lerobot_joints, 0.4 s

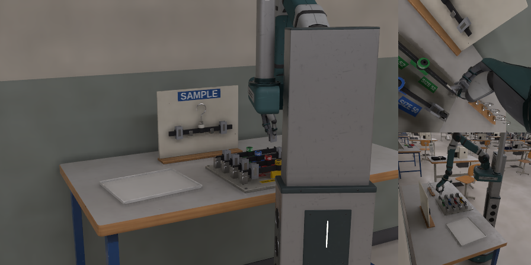R joints -8 50 124 -24 -18, 502 65 130, -6 -20 -98, 91 38 -14, 15, tips 15 32 124, 21 64 125, 4 62 125. Torso joints 817. Base. Camera -1447 354 593, 97 1 -23, 0 -100 -1
{"j1.pos": -7.9, "j2.pos": 50.1, "j3.pos": 123.5, "j4.pos": -23.9, "j5.pos": -18.4, "grip.pos": 16, "thumb_x.pos": 15.1, "thumb_y.pos": 32.5, "thumb_z.pos": 123.8, "index_x.pos": 21.2, "index_y.pos": 63.6, "index_z.pos": 124.8, "middle_x.pos": 4.2, "middle_y.pos": 62.1, "middle_z.pos": 124.8, "t1.pos": 817.4, "forward.pos": 0.0, "left.pos": 0.0, "turn_left.pos": 0.0}

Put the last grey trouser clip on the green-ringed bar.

{"j1.pos": -8.6, "j2.pos": 52.0, "j3.pos": 118.9, "j4.pos": -16.4, "j5.pos": -24.4, "grip.pos": 0, "thumb_x.pos": 16.2, "thumb_y.pos": 48.8, "thumb_z.pos": 118.7, "index_x.pos": 20.1, "index_y.pos": 53.2, "index_z.pos": 121.1, "middle_x.pos": 4.5, "middle_y.pos": 54.5, "middle_z.pos": 121.2, "t1.pos": 817.4, "forward.pos": 0.0, "left.pos": 0.0, "turn_left.pos": 0.0}
